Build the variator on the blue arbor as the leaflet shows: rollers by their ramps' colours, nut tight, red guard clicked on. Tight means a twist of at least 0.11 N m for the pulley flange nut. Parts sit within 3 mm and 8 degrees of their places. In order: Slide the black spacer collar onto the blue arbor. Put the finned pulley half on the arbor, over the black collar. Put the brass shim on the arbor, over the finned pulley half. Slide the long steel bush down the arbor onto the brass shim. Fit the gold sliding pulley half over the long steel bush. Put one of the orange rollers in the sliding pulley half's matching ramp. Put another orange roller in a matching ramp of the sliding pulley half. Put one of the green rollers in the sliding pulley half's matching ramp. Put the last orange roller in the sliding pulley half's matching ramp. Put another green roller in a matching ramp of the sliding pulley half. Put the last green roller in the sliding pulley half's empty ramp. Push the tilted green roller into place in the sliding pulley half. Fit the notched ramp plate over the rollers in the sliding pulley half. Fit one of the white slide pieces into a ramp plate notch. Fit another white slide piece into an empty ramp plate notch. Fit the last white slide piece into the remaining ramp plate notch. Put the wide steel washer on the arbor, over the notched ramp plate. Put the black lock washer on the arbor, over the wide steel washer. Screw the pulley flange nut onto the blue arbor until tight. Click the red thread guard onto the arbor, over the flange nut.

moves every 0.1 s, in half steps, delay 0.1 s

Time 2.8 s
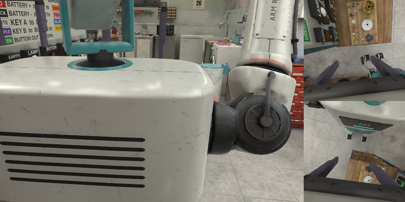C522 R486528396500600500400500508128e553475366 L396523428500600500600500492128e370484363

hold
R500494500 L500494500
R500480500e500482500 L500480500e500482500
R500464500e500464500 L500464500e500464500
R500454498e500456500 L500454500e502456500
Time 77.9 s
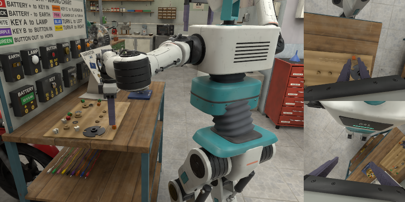C522 R557516536500600500409500459128e630463542 L458603453500600500513500401026e485533383

hold
L500508502
L501516504
L500520502
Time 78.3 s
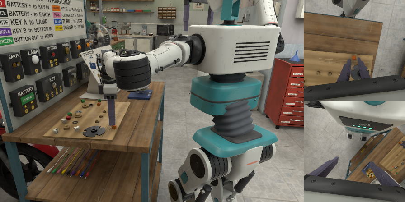C522 R557515536500600500409500459128e630463542 L458605453500600500513500401026e485533383

L500518500
hold
L500502500
L500500500500500500481
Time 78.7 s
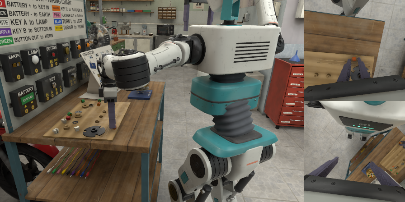C522 R557515536500600500409500459128e630463542 L458608453500600500513500401026e485532383

hold
hold
hold
hold
hold
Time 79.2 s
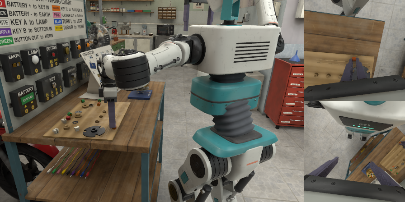C522 R557515536500600500409500459128e630463542 L458608453500600500513500401013e485532383

L500498500
L500488500
L501474506
L509460529500498500500e475508516
L515452556
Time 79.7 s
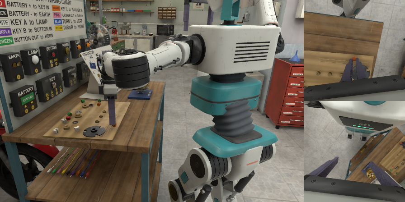C522 R557515536500600500409500459128e630463542 L459604454500600500514500401013e484532383

L520454579498498500500
L526462595496496501500
L525468601497494503500
L525470601498494502500
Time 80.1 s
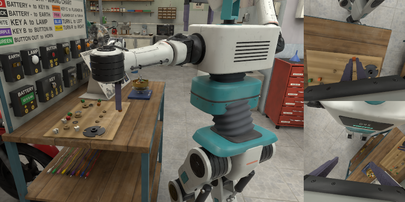C522 R557516536500600500409500459128e630463542 L464594472498600498516498401013e468532396

L527470600498494500500
L527470600498492502500
L527470600497492503500
L527468599497492503500
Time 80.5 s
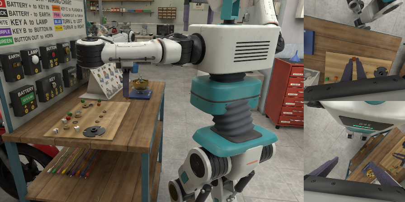C522 R557515536500600500409500459128e630463542 L470587494497600495522496402013e450528422

L525468601497492503500
L525468601497492503500e492472625
L527470600498492502500
L527468599499492504500
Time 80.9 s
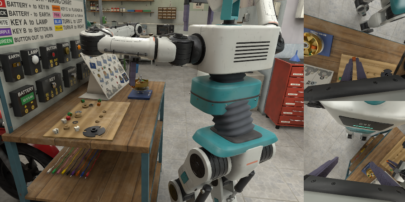C522 R557516536500600500409500459128e630463542 L475580516495599491528493404013e445523452

L527470599497492503500
L525470601497494503500
L525470601498494502500e542472601
L527470599498494502500e549460589
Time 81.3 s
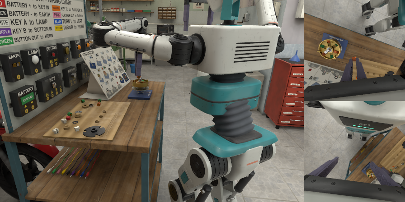C522 R557515536500600500409500459128e630463542 L481573538494599487534490406013e450518478

L525474591498496502500e553462580
L521480581501496504500e551478568
L516494570e544492556
L511510559500498502500
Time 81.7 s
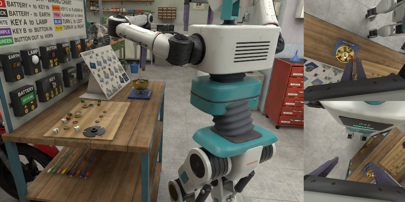C522 R557516536500600500409500459128e630463542 L487568557493599485538489408013e462511497

L509530547
L508546537
L506556525
L503558514
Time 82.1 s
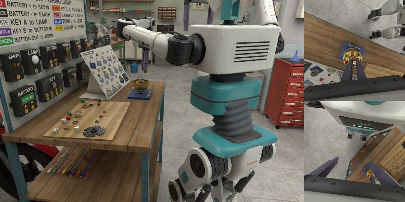C522 R557516536500600500409500459128e630463542 L489576567492599485538489408013e470514506

L501548506
L500534502
L500518500
hold
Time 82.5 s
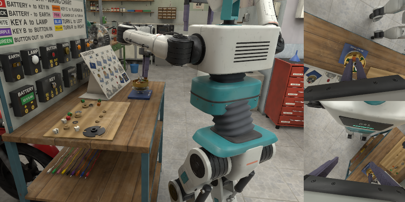C522 R557515536500600500409500459128e630463542 L490585568492599485538489408013e470519507

hold
hold
L500500498500504500500
L499502496500512500500
L499504496500516500500e497494497
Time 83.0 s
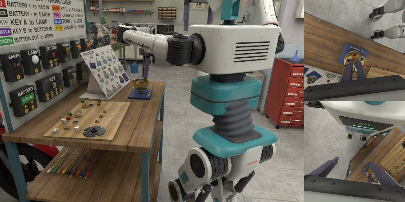C522 R557516536500600500409500459128e630463542 L490585568492599486536490407013e470519507

L501508496500514498500
L501508496500510498500
L500510498
L500510500
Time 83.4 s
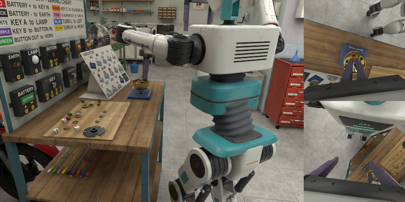C522 R557515536500600500409500459128e630463542 L490587567491599486527489404013e469519506

L502510500
L502510500
L498510500
L498506500
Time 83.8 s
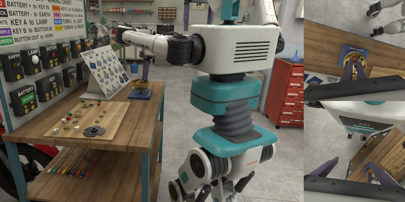C522 R557515536500600500409500459128e630463542 L490589567491599486527489404013e469520506

hold
L500500500
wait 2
L500500500500500500510
L500500500500500500503
L500494502
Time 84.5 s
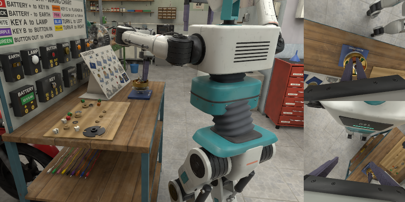C522 R557515536500600500409500459128e630463542 L489590567491599486527489404015e469521506

L502484502
L503466503
L503446505
L488440494500500500510
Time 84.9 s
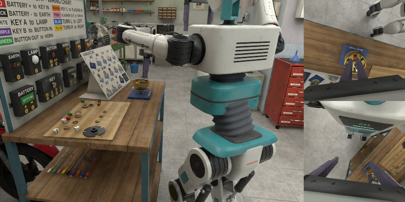C522 R557515536500600500409500459128e630463542 L490584568491599486527489404016e469519506

L462448476502502500500
L437472459e457482448
L423502450503504497500
L421524448503508497500
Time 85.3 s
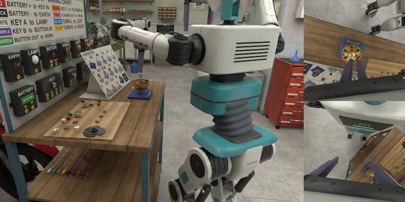C522 R557516536500600500409500459128e630463542 L480576562492599488526491404016e464514500

L421532448505510497500
L421532450505510495500
L421534450505510495500
L421534450505510495500e469518427
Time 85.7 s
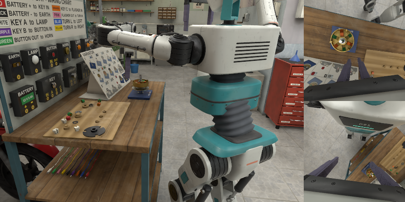C522 R557515536500600500409500459128e630463542 L462582551494600493518494402026e453519484

L423534450507510494500e474512424
L423532450507510496500
L423532450505508497500
L430532454503508497500
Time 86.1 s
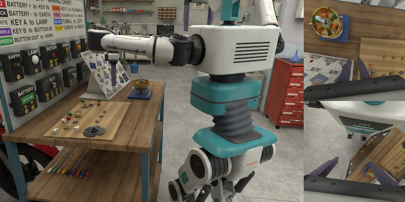C522 R557516536500600500409500459128e630464542 L445590540498600498510498401026e447522468

L440532460502506498500
L450534468502504498500
L457538473
L469538480
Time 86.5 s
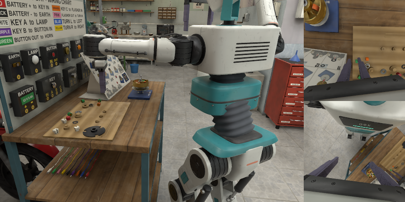C522 R557515536500600500409500459128e630464542 L433597532500600500506500400026e445526458

L486532491
L498522498
hold
hold
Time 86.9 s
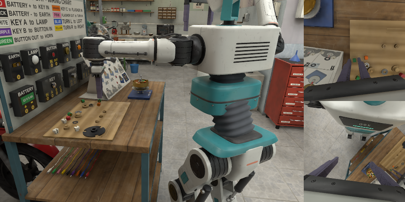C522 R557515536500600500409500459128e630464542 L430604530500600500506500400026e445529457

hold
L500508500
L500516500
L500518500
L500516500
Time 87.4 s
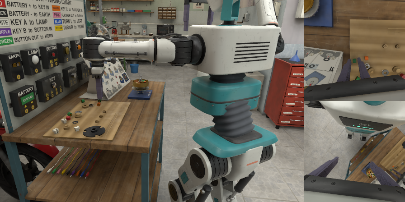C522 R557515536500600500409500459128e630464542 L430605530500600500506500400026e445529457

L500510500
L500504500
hold
L500500500500498500482
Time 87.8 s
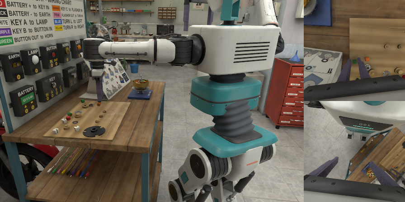C522 R557515536500600500409500459128e630464542 L430607530500600500506500400026e445530457

hold
hold
hold
hold
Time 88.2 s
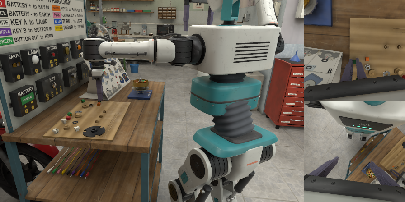C522 R557515536500600500409500459128e630464542 L430607530500600500507500400013e445530457

hold
L500494500500502500495
L500484500e498490498
L510468508e500486502
L527454520500498500500e502482510
L545448535500496498500
